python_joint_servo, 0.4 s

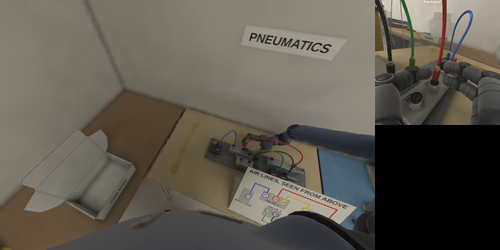R joints 52 58 -97 72 -39 76 89, 587 -361 90, -19 98 -11, 97 20 14, 20, tips 0 -22 158, 15 21 160, -15 20 160. Torso joints 915. Base. Camera 131 -8 923, 60 2 -80, 2 -100 -1
arm.servo_j([0.903, 1.017, -1.694, 1.262, -0.673, 1.333, 1.561])
arm.gripper.move(0.020)
arm.move_thumb(0.000, -0.022, 0.158)
arm.move_index(0.015, 0.021, 0.160)
arm.move_middle(-0.015, 0.020, 0.160)
torso.move(0.915)
base.move(0.000, 0.000, 0.000)

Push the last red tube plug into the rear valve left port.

arm.servo_j([0.907, 1.036, -1.687, 1.305, -0.640, 1.285, 1.699])
arm.gripper.move(0.019)
